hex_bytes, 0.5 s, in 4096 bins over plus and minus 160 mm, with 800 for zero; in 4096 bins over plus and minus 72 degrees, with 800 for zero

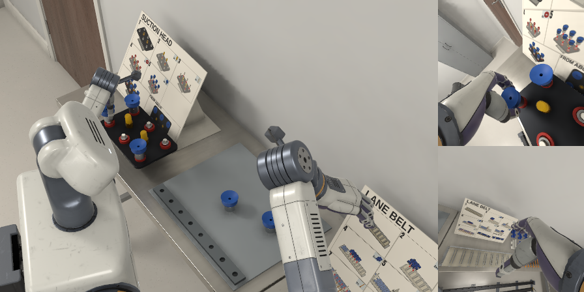R 180 926 737, 0 100 0, 96 0 28, 96, tips 15 -12 123, 21 106 124, 4 106 125, -13 107 122, -28 104 102. L -396 1333 1523, 0 100 0, 45 0 -89, 40, tips 14 -19 124, 24 -74 125, 6 -75 125, -10 -43 56, -22 -42 51. Base. Camera 1445, -2 70 71, 100 3 0

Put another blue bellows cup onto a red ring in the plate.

800800800800800800000800800800800800800800800800800800800800800800809800852800800800BD7800800800800800800800800800800800800800800800800800800
